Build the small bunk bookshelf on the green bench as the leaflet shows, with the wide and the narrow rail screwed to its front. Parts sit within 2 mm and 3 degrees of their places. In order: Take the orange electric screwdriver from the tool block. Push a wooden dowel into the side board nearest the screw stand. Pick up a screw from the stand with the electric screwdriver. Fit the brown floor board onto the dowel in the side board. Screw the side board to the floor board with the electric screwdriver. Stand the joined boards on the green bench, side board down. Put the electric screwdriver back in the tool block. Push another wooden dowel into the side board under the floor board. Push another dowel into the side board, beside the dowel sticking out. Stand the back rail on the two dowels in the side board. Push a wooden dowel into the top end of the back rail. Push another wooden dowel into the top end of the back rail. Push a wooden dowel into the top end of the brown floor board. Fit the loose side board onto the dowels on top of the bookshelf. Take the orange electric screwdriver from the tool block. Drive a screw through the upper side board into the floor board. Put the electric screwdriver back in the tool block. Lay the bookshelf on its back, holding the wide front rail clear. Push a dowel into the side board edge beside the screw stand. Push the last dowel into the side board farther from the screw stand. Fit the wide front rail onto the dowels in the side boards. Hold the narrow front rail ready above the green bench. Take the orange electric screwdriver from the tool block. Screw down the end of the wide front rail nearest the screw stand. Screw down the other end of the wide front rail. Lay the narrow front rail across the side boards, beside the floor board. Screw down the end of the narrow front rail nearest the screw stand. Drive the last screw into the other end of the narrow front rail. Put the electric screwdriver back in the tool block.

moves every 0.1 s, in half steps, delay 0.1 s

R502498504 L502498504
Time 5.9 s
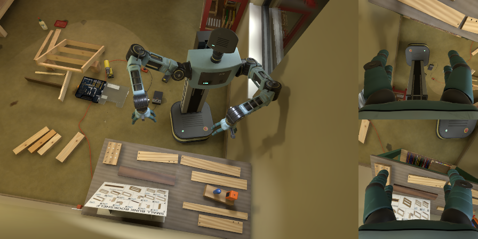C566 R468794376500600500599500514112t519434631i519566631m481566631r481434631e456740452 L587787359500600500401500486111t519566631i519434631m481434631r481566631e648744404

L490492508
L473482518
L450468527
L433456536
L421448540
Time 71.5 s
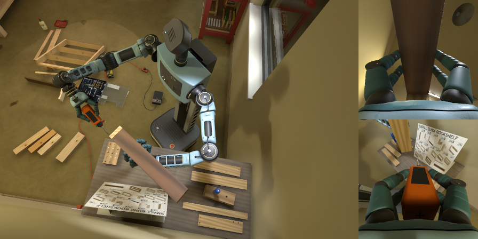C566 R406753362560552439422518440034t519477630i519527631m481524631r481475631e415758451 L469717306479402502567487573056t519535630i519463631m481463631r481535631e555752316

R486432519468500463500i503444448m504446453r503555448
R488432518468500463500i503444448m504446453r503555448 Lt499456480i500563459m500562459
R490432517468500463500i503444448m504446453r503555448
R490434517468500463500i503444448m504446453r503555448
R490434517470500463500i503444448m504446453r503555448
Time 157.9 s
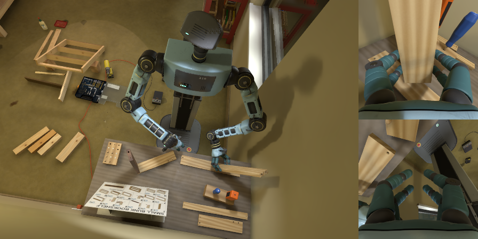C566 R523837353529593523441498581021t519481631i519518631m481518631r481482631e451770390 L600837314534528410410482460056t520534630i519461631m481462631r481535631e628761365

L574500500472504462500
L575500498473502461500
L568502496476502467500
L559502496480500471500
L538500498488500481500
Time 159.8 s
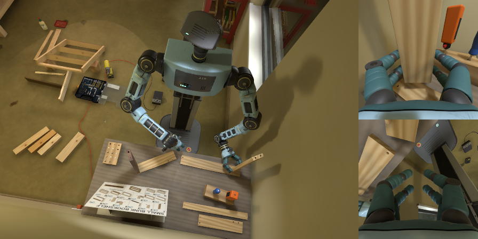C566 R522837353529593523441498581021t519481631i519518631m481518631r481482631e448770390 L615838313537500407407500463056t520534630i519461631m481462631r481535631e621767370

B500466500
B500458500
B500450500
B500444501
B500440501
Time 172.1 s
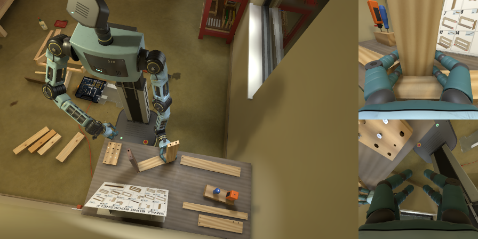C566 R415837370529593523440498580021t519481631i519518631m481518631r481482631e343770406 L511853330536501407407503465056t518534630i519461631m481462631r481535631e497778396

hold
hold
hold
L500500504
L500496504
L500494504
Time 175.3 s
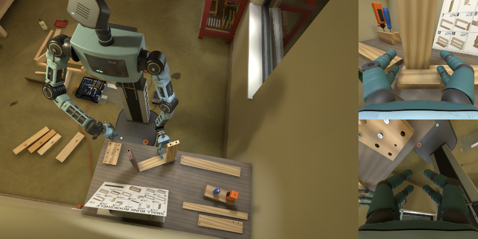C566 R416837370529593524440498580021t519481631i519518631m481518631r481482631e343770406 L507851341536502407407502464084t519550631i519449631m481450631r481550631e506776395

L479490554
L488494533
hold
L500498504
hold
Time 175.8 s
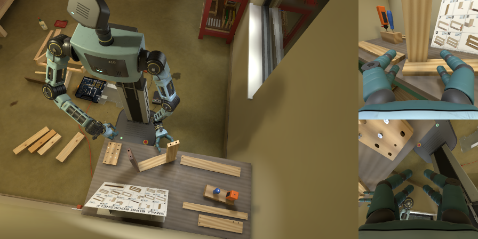C566 R416837370529593524440498580021t519481631i519518631m481518631r481482631e343770406 L504850348536502407407502464084t519550631i519449631m481450631r481550631e507776397

hold
L512502519
L526506537
L542510556
L552512570
L557514576
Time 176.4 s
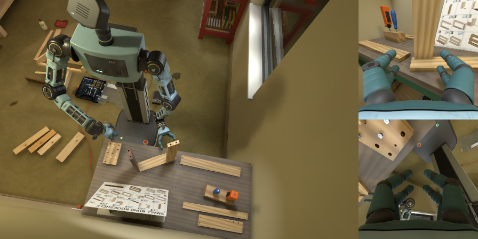C566 R416837370529593524440498580021t519481631i519518631m481518631r481482631e343770406 L510851356535502407406502465084t519550631i519449631m481450631r481550631e509776401

L558514578
L552512570
L543510558
L527506539
hold
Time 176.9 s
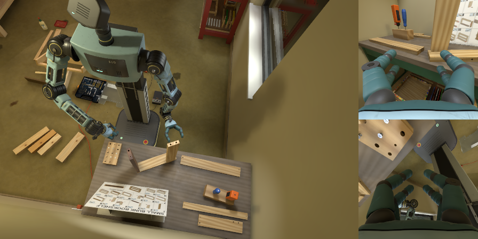C566 R416837370529593524440498580021t519481631i519518631m481518631r481482631e343770406 L521854370535501406406502465084t519550631i519449631m481450631r481550631e509778410

hold
hold
hold
B500502500
B500510500
B500521500
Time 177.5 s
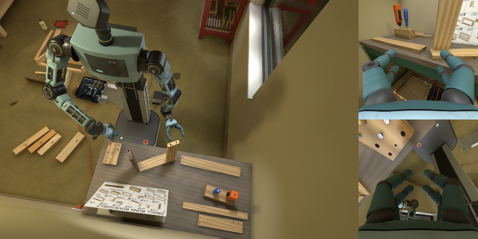C566 R416837370529593523440499580021t519481631i519518631m481518631r481482631e345770406 L522853370536501407407502464084t519550631i519449631m481450631r481550631e511778410

B500532500
L511504500 B500541500
B501548501
B501554501
B500558500
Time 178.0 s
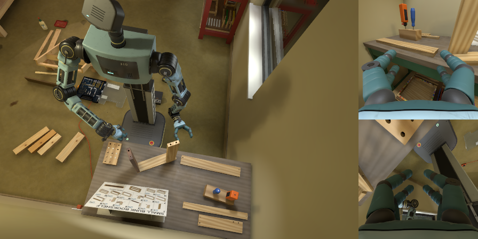C566 R436837367529593524440498580021t519481631i519518631m481518631r481482631e367770402 L542854367536502407407502464084t519550631i519449631m481450631r481550631e533778407

B500560500
B500559501
B501556501
B500552500
B500546500
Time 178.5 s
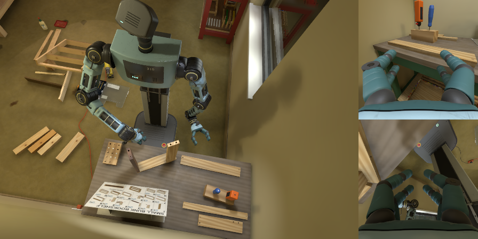C566 R467837362529593524440498580021t519481631i519518631m481518631r481482631e397770397 L573854362536502407407502464084t519550631i519449631m481450631r481550631e563778402

B500537500
B501527500
B500517500
hold
hold
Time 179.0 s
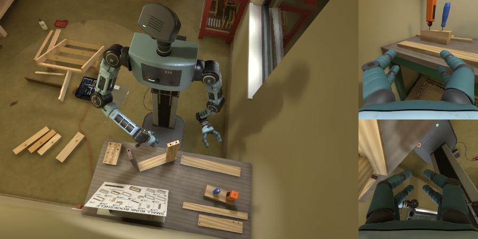C566 R483837359529593524440498580021t519481631i519518631m481518631r481482631e409770395 L589854360536502407407502464084t519550631i519449631m481450631r481550631e576778400

R491498504i500499500r500501500 B500500500
R470496506t499503499i500494498m500496499r500505499
R443494508t499510496i500483493m500484494r500516494
R410494506t500504499i500492498m500493498r500507498
R383496500t500498502i500505502m500504502r500495502
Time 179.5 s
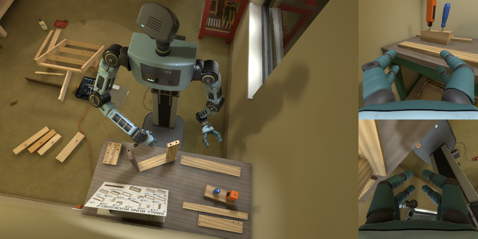C566 R476837360529593523440498580005t518487629i519509628m481509628r481491628e403768398 L588854360536502407407502464084t519550631i519449631m481450631r481550631e576778400

R368498484499500498500
R366500472
R369502460
R375504452t500499500
R376504449498498501500
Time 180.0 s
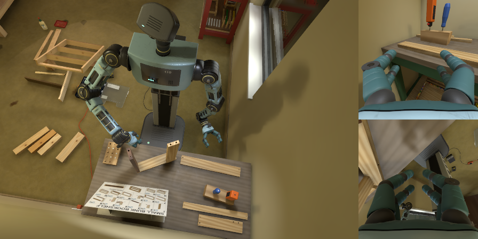C566 R449837355530593523440499580017t518484631i519516631m481516631r481483631e391760402 L588854360536502407407502464084t519550631i519449631m481450631r481550631e576778400

R377504446
R376506449
R379508452
R403522464
R433534478
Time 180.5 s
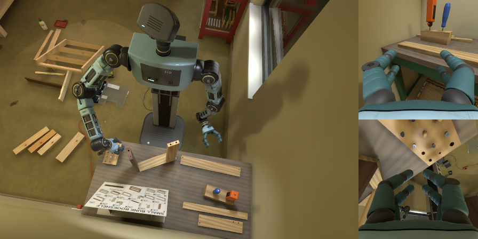C566 R422838344530593523440500580018t518483631i519517631m481516631r481483631e389756399 L588854360536502407407502464084t519550631i519449631m481450631r481550631e576778400

R466530490498500501500
hold
hold
R501500502
hold
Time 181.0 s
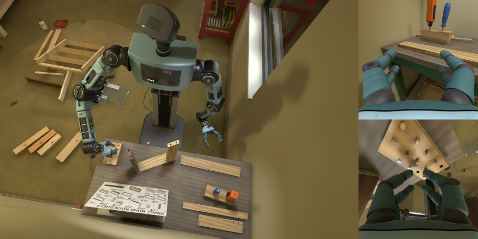C566 R416843342530593522440500580018t518483631i519517631m481516631r481483631e391757397 L588854360536502407407502464084t519550631i519449631m481450631r481550631e576778400

hold
R504516498
R504534498
R504546498
R503546501
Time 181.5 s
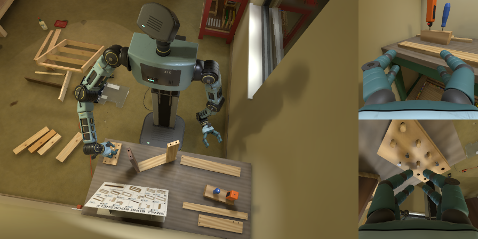C566 R416849341530593523440500580018t518483631i519517631m481516631r481483631e394759395 L588854360536502407407502464084t519550631i519449631m481450631r481550631e576778400

R503532501
hold
R501504502
hold
hold
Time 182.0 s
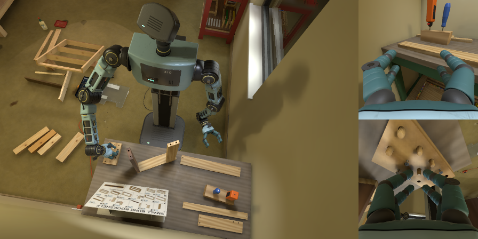C566 R416852341530593522440500580018t518483631i519517631m481516631r481483631e396760394 L588854360536502407407502464084t519550631i519449631m481450631r481550631e576778400

hold
Rt500505500i500495500m500495500r500506500
hold
Rt500506500i500495500m500495500r500506500
Rt500506500i500495500m500495500r500506500
Rt500506500i500495500m500495500r500506500
Rt500506500i500495500m500495500r500506500
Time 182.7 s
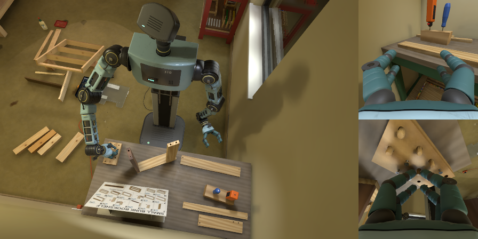C566 R416852341530593522440500580006t518490632i519512631m481510631r481491632e396760394 L588854360536502407407502464084t519550631i519449631m481450631r481550631e576778400

Rt500502499i500498499r500502499
Rt500504497i500493497m500495497r500505497
Rt500506497i500490496m500492496r500508496
Ri500490496m500493496
hold
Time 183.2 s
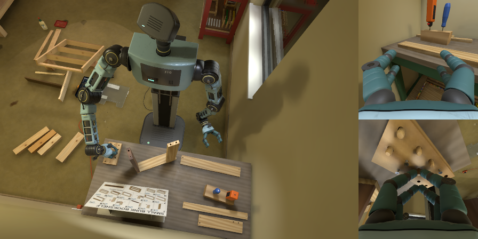C566 R416852341530593522440500580004t518491631i519511631m481506631r481494631e396760394 L588854360536502407407502464084t519550631i519449631m481450631r481550631e576778400

hold
R501472502
R503442501
R510408503499502498500i500492497m500495498r500506497
R519390505500502496500i500491497m500494498
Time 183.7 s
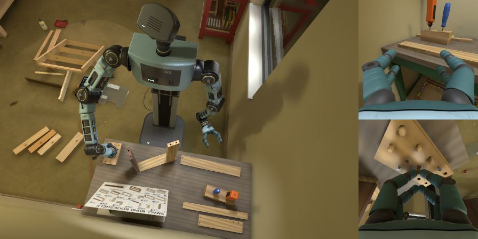C566 R416846341530593522440500580003t518491631i519511631m481507630r481494631e391757397 L588854360536502407407502464084t519550631i519449631m481450631r481550631e576778400

R533380508501504493500i500490496m500493497r500507497
R545376510501504493500
R552378511501506491500
R557378512501506491500
R557380512503506490500e482480509
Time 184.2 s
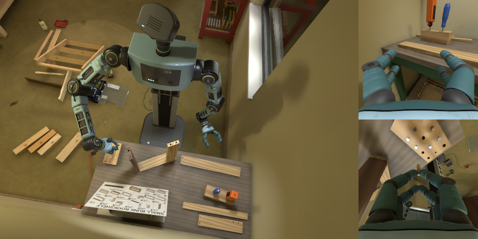C566 R424821342534592520443503582003t518491631i519511631m481507631r481495631e382750402 L588854360536501407407502464084t519550631i519449631m481450631r481550631e576778400

R557380513503506490500
R557382513503506490500
R559382513501506493500
R564384513501508493500
R567384512502510495500
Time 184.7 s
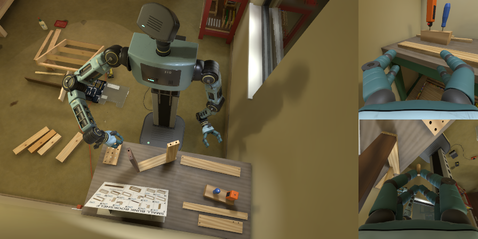C566 R437796344540590519447506584003t518491631i519511631m481507631r481495631e380746402 L588854360536501407407502464084t519550631i519449631m481450631r481550631e576778400

R572388512502514495500
R577392508503516497500
R585398502503516497500
R592404497504514498500
R600414492502514499500
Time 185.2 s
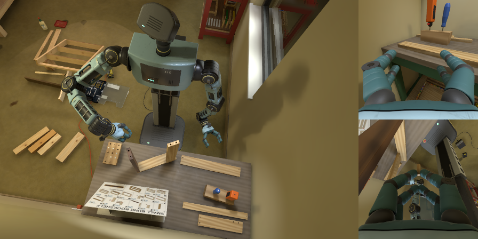C566 R453773345543589515456506590003t518491631i519511631m481507631r481495631e383744392 L588854360536502407407502464084t519550631i519449631m481450631r481550631e576778400

R605424488503512501500
R612434483502510504500
R616442477502510506500t500504498i500493497m500496498r500504498
R619448473500508506500
R619454469500506506500
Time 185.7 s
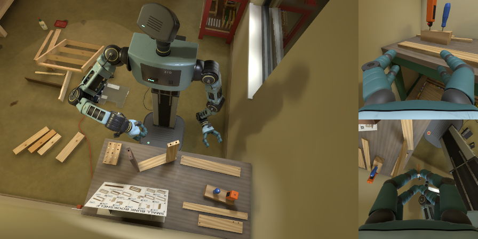C566 R476758341542590514464503593004t518491631i519511631m481507631r481494631e400741373 L588854360536502407407502464084t519550631i519449631m481450631r481550631e576778400

R618458467500504506500i500492497m500495498r500505498
R618460465499502507500t500505498i500491496m500494497r500506497
R619464465498502505500t500506498i500490496m500493497r500507497
R613474465498500505500
R588500473
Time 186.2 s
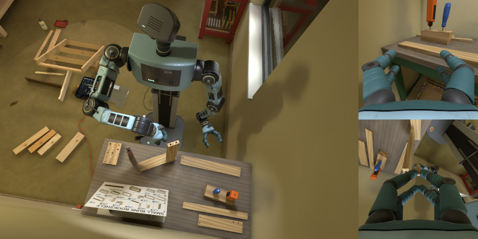C566 R502749333537592514465500594003t518491631i519511631m481507630r481495630e424730359 L588854360536502407407502464084t519550631i519449631m481450631r481550631e576778400

R555526482499498503500
R525530492
R506518498497500499500
Rt500505498i500492497m500494498r500506498
Rt500504499i500494498m500497499r500504499
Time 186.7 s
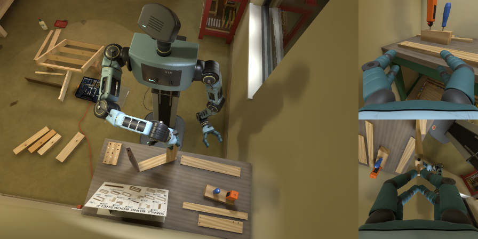C566 R512752329535593514465500594003t518491631i519511631m481507630r481495630e431729358 L588854360536502407407502464084t519550631i519449631m481450631r481550631e576778400

hold
hold
R497510503r500504498
R496520506499500503500
R496518506
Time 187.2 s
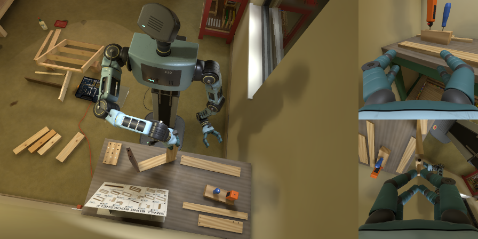C566 R512753330535593513465500594004t518491632i519511631m481507631r481494631e430730359 L588854360536502407407502464084t519550631i519449631m481450631r481550631e576778400

hold
hold
hold
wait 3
R495500504
hold
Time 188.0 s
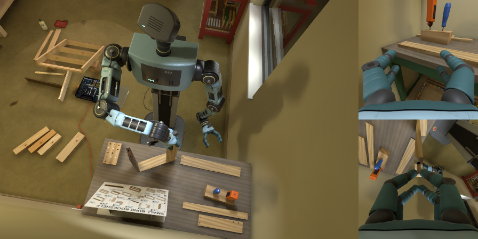C566 R511755330534593513465500594004t518491632i519511631m481507631r481494631e430731359 L588854360536502407407502464084t519550631i519449631m481450631r481550631e576778400

hold
R497498503
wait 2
R501500502
R501504502
R501508502
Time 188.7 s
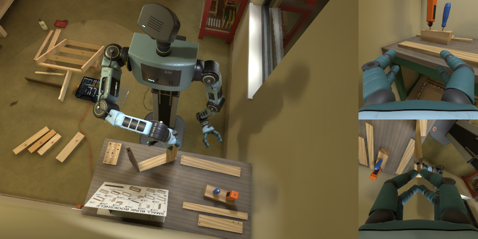C566 R511755330534593513465500594004t518491632i519511631m481507631r481494631e430731359 L588854360536502407407502464084t519550631i519449631m481450631r481550631e576778400

R499510503
R499508503
hold
hold
R499500503
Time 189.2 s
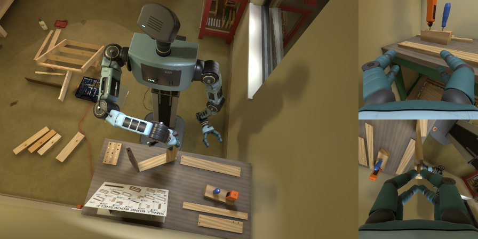C566 R511757330534593513465500594004t518491632i519511631m481507631r481494631e430731359 L588854360536502407407502464084t519550631i519449631m481450631r481550631e576778400

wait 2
Rt500502499i500496499m500498499r500502499
Rt500499500i500499500m500501500r500501500
Rt500498500i500502500m500502500r500498500
Rt500496500i500504500m500504500r500496500
R499500503t500490499i500510499m500510500r500488500
Rt500487499i500514499m500513500r500485500
Ri500508499
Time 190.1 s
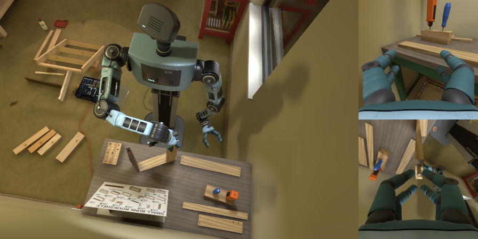C566 R512757330534593513465500594023t518481631i519520631m481517631r481485631e430731359 L588854360536502407407502464084t519550631i519449631m481450631r481550631e576778400

Rt500496500i500503500
Rm500503500r500496500
Rr500498500
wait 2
R499498503499500498500
R500498504501500497500
R497512503497500503500e505510502
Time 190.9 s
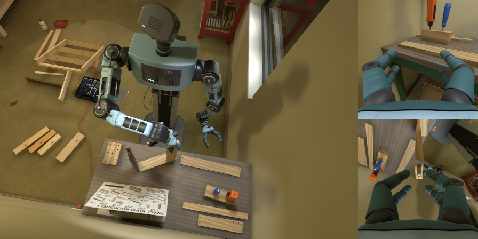C566 R512757330535593513465500594030t518477631i519523631m481523631r481477631e430732359 L588854360536502407407502464084t519550631i519449631m481450631r481550631e576778400

R493538503492500518500
R490560502489500531500
R487572499485500538500
R487576499484500541500
R487576499483500539500
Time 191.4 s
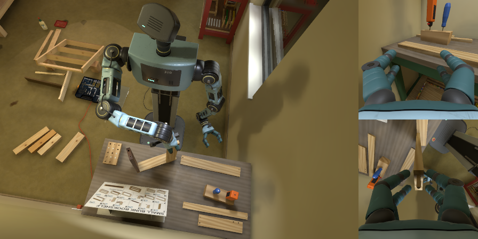C566 R510767329518598507465500594030t518477631i519523631m481523631r481477631e434732359 L588854360536502407407502464084t519550631i519449631m481450631r481550631e576778400

R489568500487500531500
R492554501
R494544502497500508500
R496540502
R497540503
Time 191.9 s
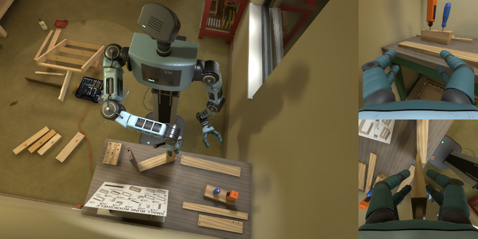C566 R508780329501600500465500594030t518477631i519523631m481523631r481477631e438733359 L588854360536502407407502464084t519550631i519449631m481450631r481550631e576778400

R499542503
R498538501
R498530501
hold
hold
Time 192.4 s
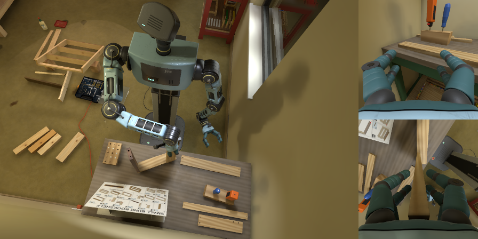C566 R508784329501600500465501594030t518477631i519523631m481523631r481477631e438734360 L588854360536501407407502464084t519550631i519449631m481450631r481550631e576778400

hold
R498498501
R498468501
R500430500501500493500
R503396503505500485500
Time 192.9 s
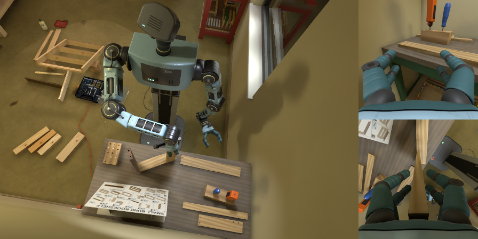C566 R508780328501600501465500594030t518477631i519523631m481523631r481477631e438733359 L588854360536502407407502464084t519550631i519449631m481450631r481550631e576778400

R504382509508500473500
R505382511514500464500
R503388512516500459500e474496500
R494402513516498459500e467504503
R464446528514498466500e441530513
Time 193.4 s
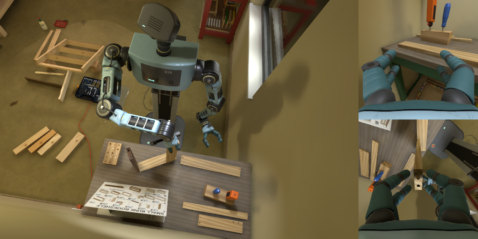C566 R510756330525596509465501594030t518477631i519523631m481523631r481477631e432729358 L588854360536502407407502464084t519550631i519449631m481450631r481550631e576778400

R429492544509496475500
R403532554505496485500
R393554554501494493500
R391564551501494497500
R391570546502494499500
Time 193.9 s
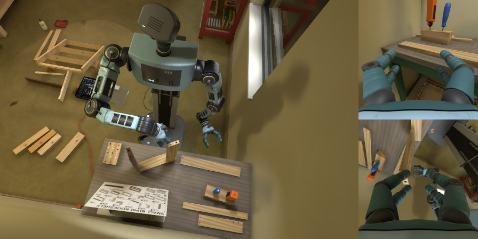C566 R494759339537592512463502593030t518477631i519523631m481523631r481477631e411740367 L588854360536502407407502464084t519550631i519449631m481450631r481550631e576778400

R391572540503494501500
R391572535501492502500
R390574532501492502500
R390574527500492500500
R391576523500492500500
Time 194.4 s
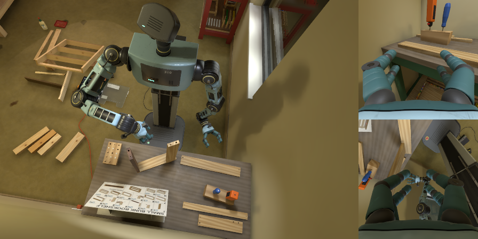C566 R471774346536592514458502591030t518477631i519523631m481523631r481477631e391745384 L588854360536502407407502464084t519550631i519449631m481450631r481550631e576778400

R393576518500492500500
R395580512501492502500
R397582507501492502500
R400584504501492502500
R400586499499492503500
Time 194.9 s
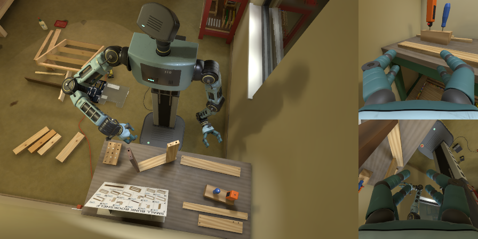C566 R449791349536592517453502588030t518477631i519523631m481523631r481477631e380744400 L588854360536502407407502464084t519550631i519449631m481450631r481550631e576778400

R403588496499490503500
R405590493499490503500
R409594489499490503500
R413596488499490503500
R419600486499490503500
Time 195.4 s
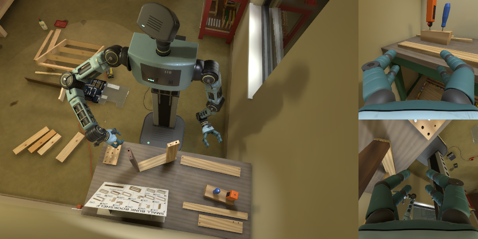C566 R428811347534592519447502585030t518477631i519523631m481523631r481477631e378745405 L588854360536502407407502464084t519550631i519449631m481450631r481550631e576778400

R422602482499490503500
R427604480500490504500
R433604480500492504500
R450598484500494504500
R469586489499496503500
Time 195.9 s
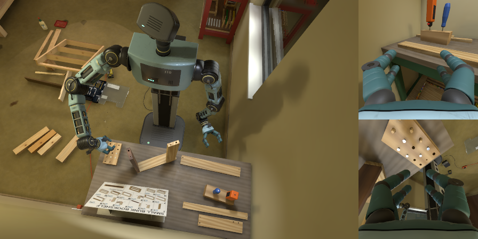C566 R411834344531592523441500581030t518477631i519523631m481523631r481477631e385752399 L588854360536502407407502464084t519550631i519449631m481450631r481550631e576778400

R487556494
hold
hold
R503500501
hold
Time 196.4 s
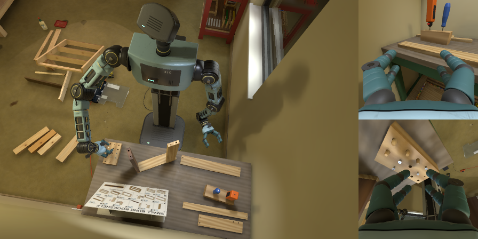C566 R408843342530593523440500580030t518477631i519523631m481523631r481477631e389755397 L588854360536502407407502464084t519550631i519449631m481450631r481550631e576778400

hold
hold
hold
R504498500
hold
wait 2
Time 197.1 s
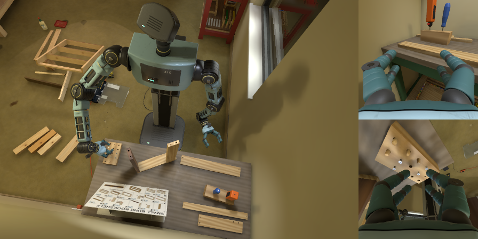C566 R409843342530593522440500580030t518477631i519523631m481523631r481477631e389755397 L588854360536502407407502464084t519550631i519449631m481450631r481550631e576778400

R503516501t500504500i500495500m500495500r500505500
R501532502t500505500
R501546502t500505500i500495500m500495500r500505500
R501546502t500505499i500491498m500492498r500508498
R501532502t500516493i500474488m500475489r500525489
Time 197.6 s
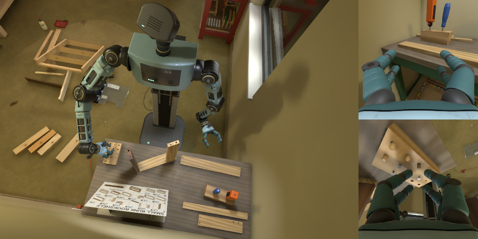C566 R409850342531592523440500580018t518483631i519517631m481517631r481483631e393757394 L588854360536502407407502464084t519550631i519449631m481450631r481550631e576778400

R501516502t500500501i500500501m500500501r500500501
Rt500495502i500507503m500507503r500493503
Rt500493503i500512504
Ri500506501
Rt500499500
